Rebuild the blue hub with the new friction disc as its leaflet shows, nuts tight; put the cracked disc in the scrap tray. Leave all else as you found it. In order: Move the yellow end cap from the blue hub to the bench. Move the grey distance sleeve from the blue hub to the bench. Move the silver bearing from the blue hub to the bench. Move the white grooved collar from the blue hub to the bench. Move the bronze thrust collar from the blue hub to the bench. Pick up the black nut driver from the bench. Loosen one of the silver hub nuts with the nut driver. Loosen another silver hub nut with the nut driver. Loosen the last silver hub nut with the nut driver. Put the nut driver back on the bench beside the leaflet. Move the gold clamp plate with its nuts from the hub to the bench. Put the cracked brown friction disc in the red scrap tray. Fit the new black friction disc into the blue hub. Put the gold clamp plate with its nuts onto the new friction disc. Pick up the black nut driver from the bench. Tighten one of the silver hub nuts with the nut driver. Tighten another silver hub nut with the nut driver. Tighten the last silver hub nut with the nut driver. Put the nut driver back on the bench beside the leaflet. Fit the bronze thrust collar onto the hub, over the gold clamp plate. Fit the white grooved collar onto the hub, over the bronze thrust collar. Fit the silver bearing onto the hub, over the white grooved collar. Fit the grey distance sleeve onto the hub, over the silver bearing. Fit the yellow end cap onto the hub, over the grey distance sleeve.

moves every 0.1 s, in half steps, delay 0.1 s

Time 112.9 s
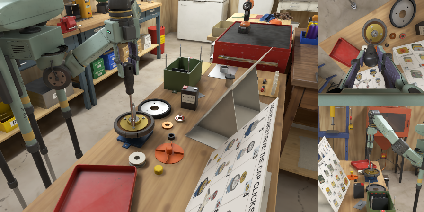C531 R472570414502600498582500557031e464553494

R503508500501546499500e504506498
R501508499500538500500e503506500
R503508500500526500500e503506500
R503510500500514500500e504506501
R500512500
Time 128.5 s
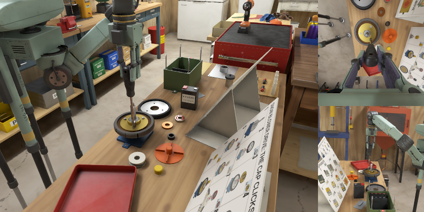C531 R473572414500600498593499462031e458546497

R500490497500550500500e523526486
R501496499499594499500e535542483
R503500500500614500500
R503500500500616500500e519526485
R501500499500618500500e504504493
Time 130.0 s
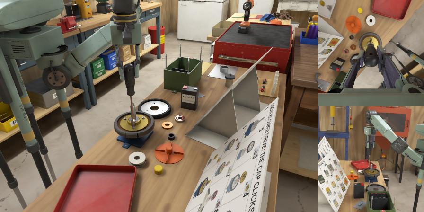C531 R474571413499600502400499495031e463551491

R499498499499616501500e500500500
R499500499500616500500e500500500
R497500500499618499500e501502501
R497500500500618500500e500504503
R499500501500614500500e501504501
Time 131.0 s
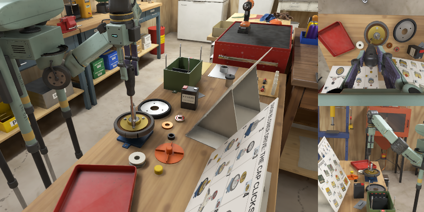C531 R473571413502600500554499584031e464553492

R500500503500608500500e502504504
R499508501500568500500
R500514500500524500500
hold
hold
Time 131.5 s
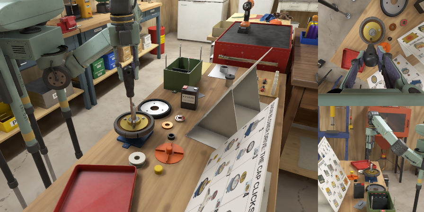C531 R473572413502600499597499526031e465555493

R501506499501450501500e483476509
R501506499501400501500
R501506499500380500500e476466511
R501506499501378501500e487482502
R503506497501380501500e493490496
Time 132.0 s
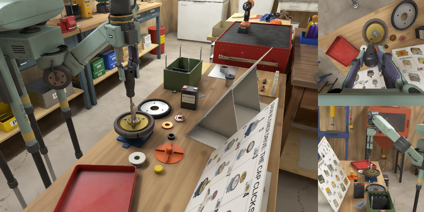C531 R473572413502600499567499574031e461549495

R503506497501380501500e491488498
R503506497503378500500e494490497
R501506499503380500500e498496496
R503506500501378501500e501502499
R504506501500380500500e501502499
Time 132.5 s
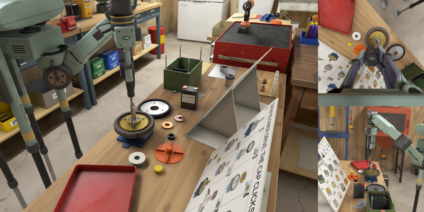C531 R473572412501600501464499593031e459546494

R503506500501382501500e501502499
R503506500503378500500e501502499
R501506501503380500500e501502501
R503506503501378501500e502504504
R503506503501378501500e500502506
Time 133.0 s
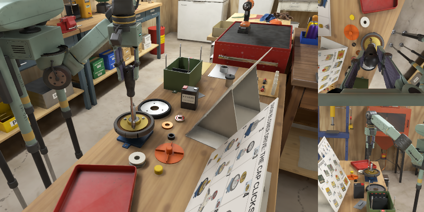C531 R474572412499600502400499510031e459546494

R501506501501380501500e500502506
R500506503503380500500e499502507
R500506503503380500500e499502507
R500506503501380501500e499502507
R500506503501380501500e499502507
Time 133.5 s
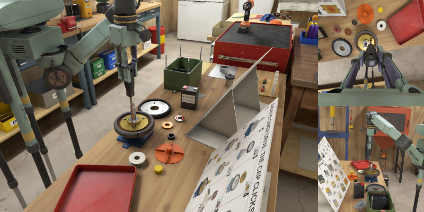C531 R474572413498600500447499415031e459546495

R499506501501380501500e499502507
R499506501501380501500e500502506
R497506500501380501500e502502504
R499506499501380501500e500502503
R499506499501378501500e501502501
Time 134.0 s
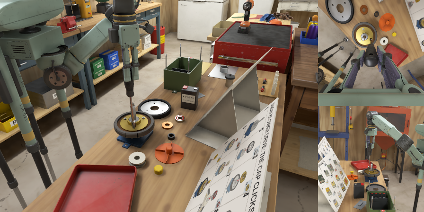C531 R473572413499600498552499415031e458546497

R499506499501390501500e501504501
R499498499501436501500
R500492500501492501500e507506493
R500492500500550500500e524526489
R500496500499594499500
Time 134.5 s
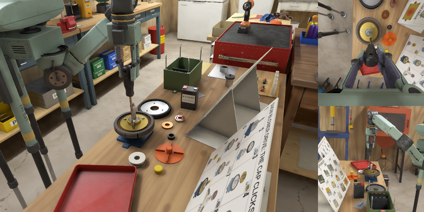C531 R473572413500600499595500468031e458546496

R503500500500612500500
R503500500500616500500e518524486
R503500500500616500500e503504494
R501498501500616500500e497494497
R500500500500616500500e497494497
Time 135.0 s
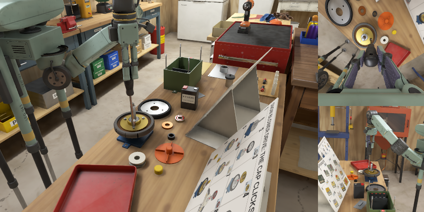C531 R474571413499600499525499403031e464554493

R501500499500616500500e496492499
R501500499499616501500e497492497
R501498499499618501500e497494497
R501500499499616499500e497496497
R501500499499618499500e497494497
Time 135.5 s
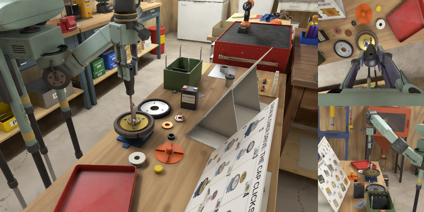C531 R474571413497600501433499426031e463552492

R499500499500618500500e497494497
R499498499500618500500e498496496
R499498499500616500500e500498497
R499500499499618501500e499498499
R499500499499616501500e500500500
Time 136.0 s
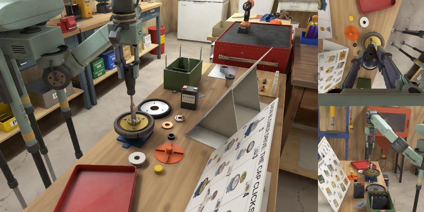C531 R474571413500600502407499537031e463551491

R499500499500618500500e501502499
R499498499500618500500e503502500
R499500499500618500500e501504501
R499500501500616500500e503506503
R499500501500616500500e504508504
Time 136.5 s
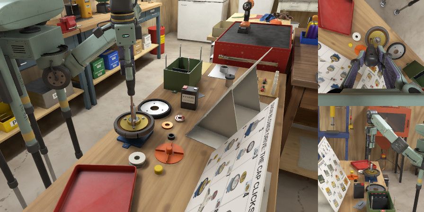C531 R473571412501600501490499600031e463551491

R499498501499616501500e502506504
R499500501500618500500e502504504
R499500501500616500500e502504504
R499500501500610500500e502506504
R499508501500570500500
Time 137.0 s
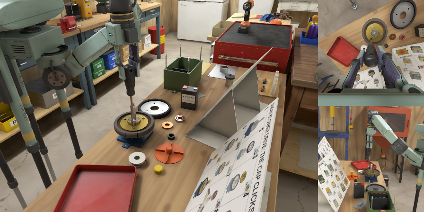C531 R473571413502600499584499555031e464553492

R500512500500524500500
R500510500
Re500500506
R501506499499500501500
hold
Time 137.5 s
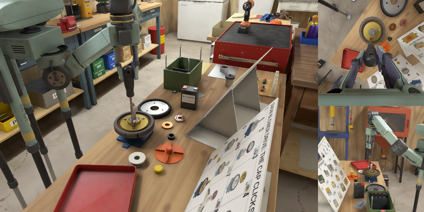C531 R473572413502600499596499527031e465554493

R501506499500492500500
R501506499500450500500
R501506499500406500500e472462516
R503506497500386500500e476468508
R503506497500380500500e487484502
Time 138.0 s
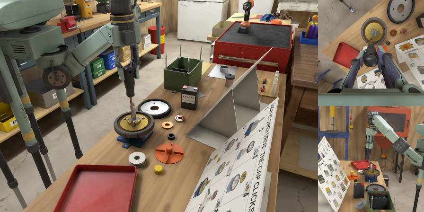C531 R473572413502600499581499558031e462550494

R503506497500380500500e497496497
R504506498500382500500e503502497
R503506500500380500500e504504496
R503506500500380500500e494492500
R503506500501380499500e490488502
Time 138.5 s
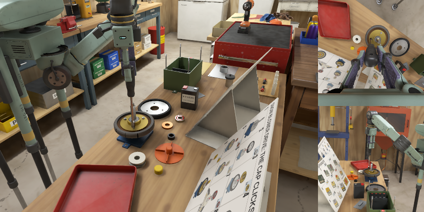C531 R473572412501600501485499599031e460548493

R504506501501378501500e496494502
R504506501501378501500e499500501
R503506503501378501500e501500501
R501506501503378500500e500502503
R501506501503380500500e500502503
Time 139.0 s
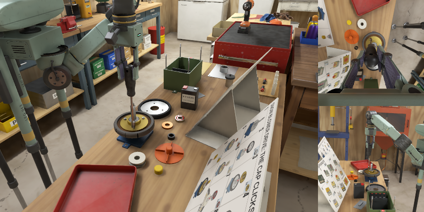C531 R474572413499600501405499531031e459546494

R500506503503380500500e499502504
R500506503503378500500e499502507
R500506503501378501500e499502507
R500506503501380501500e499502507
R499506501501380501500e499502507
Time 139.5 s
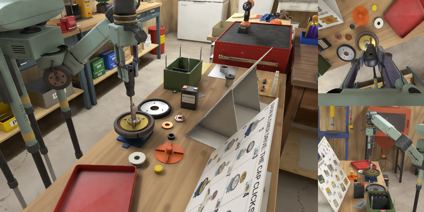C531 R474572413498600500430499429031e459546495

R499506501501380501500e500502506
R497506500501378501500e500502506
R499506499501378501500e502502504
R499506499501380501500e500502503
R499506499501378501500e500502503
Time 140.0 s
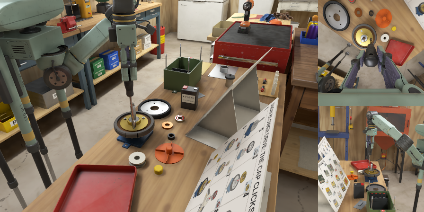C531 R473572413499600498532499405031e458546496

R499506499501378501500e501502501
R499506499501386501500e503502500
R501498499501434501500
R501492499501490501500
R500492500500550500500e522526488
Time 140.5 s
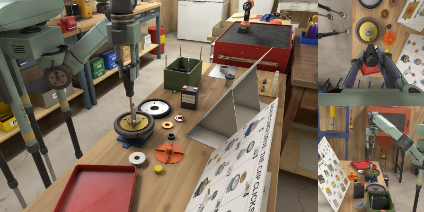C531 R473572413500600498595499470031e458545496

R500496500497594500500
R501500501499614501500
R501500501500616500500e516520488
R501500501500618500500e501500496
R501498501500614500500e496494499
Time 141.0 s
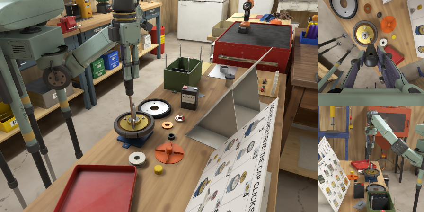C531 R473571413498600498554499416031e464554493

R503500500499614499500e497494497
R501500499499618499500e496492499
R501498499500616500500e497494497
R501498499500616500500e497494497
R501500499500618500500e496494499
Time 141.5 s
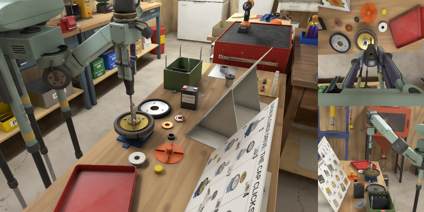C531 R474571413498600500442499419031e463552492

R501500499499618501500e496494499
R501500499499616501500e499496499
R500500497499616499500e499498499
R499500499499618499500e499498499
R499498499500618500500e499498499
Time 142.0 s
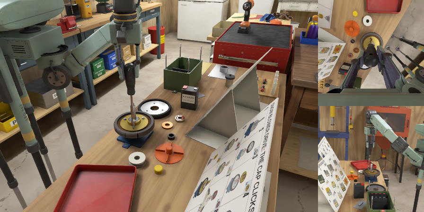C531 R474571413499600502401499515031e463551491

R499498499500618500500e501500499
R499500499500618500500e503504500
R499500499500616500500e501504501
R497500500500616500500e501502501
R497500500500616500500e503504503
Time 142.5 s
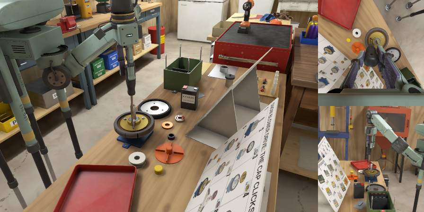C531 R474571412501600502469499595031e463551491

R497498500500618500500e503506503
R499498501499616501500e503506503
R499500501499618501500e502506504
R499500501500616500500e502504504
R499500501500610500500e503506503
